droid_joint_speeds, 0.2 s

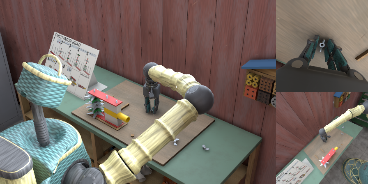R joints 118 24 63 96 -64 -75 -135, 752 -2 36, -1 0 -100, -29 96 0, 29. Torso joints 473. Camera -588 -949 1194, 67 52 -54, 60 -80 -3

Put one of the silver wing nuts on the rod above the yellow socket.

[0.00, 0.00, 0.00, 0.00, 0.00, 0.00, 0.00, 1.00, 0.000]
